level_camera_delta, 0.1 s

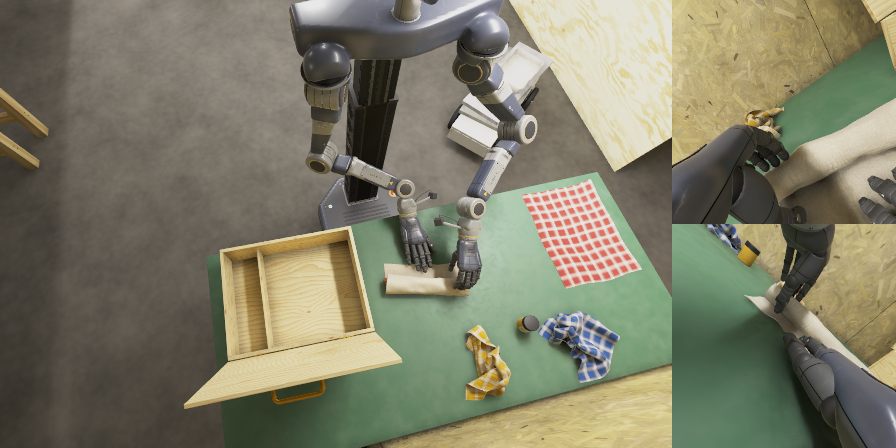R 285 1255 425, 6 94 -34, 25 -34 -90, 30, tips 55 104 74, 27 144 96, 4 153 102, -17 145 97, -40 123 85. L 388 1174 303, -12 92 -38, -6 38 92, 56, tips 14 -11 125, 21 -83 126, 4 -83 125, -12 -83 122, -28 -86 109. Base. Camera 2060, 0 92 39, 100 0 0

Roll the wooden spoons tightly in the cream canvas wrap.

R498505502503500501485t501500500i500498502m502489512r500500501l500500500 L501499505503501500506t500503500i500497500m500497500r500497500l501499500
